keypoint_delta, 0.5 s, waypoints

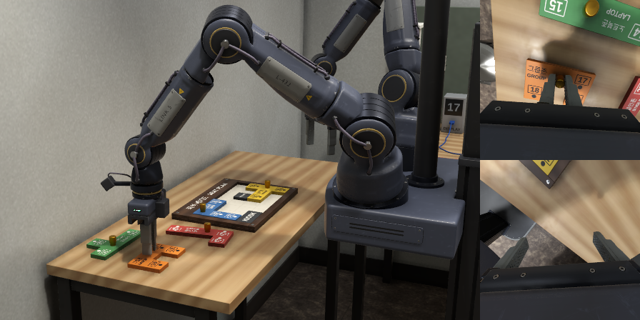R 226 503 1853, 0 100 0, -38 0 92, 110. L -201 604 1374, 0 100 0, 25 0 97, 15. Base. Camera 1371, 0 28 96, 100 0 0

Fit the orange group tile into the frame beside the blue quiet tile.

R500500500 L504468506497499486504499514 B500500500
